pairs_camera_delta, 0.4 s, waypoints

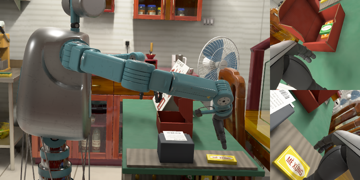R 314 182 1366, 20 97 16, 9 -19 98, 87, tips 15 -4 125, 21 97 126, 4 98 125. L 73 44 1940, -3 98 19, -78 -14 62, 90, tips 15 6 124, 21 -100 125, 4 -99 125. Base. Camera 510, 4 -98 -19

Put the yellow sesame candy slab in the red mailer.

R: position x=-1 y=+41 z=+9 rotation rx=-0.3 ry=+0.2 rz=-0.1 grip=-8 thumb thumb_x=+0 thumb_y=+4 thumb_z=+0 index index_x=+0 index_y=-4 index_z=+0 middle middle_x=+0 middle_y=-6 middle_z=+0 | L: position x=+0 y=+0 z=+0 grip=+1 thumb thumb_x=+0 thumb_y=+0 thumb_z=+0 index index_x=+0 index_y=+0 index_z=+0 middle middle_x=+0 middle_y=+0 middle_z=+0 | base forward=+0 left=+0 turn_left=+0.0
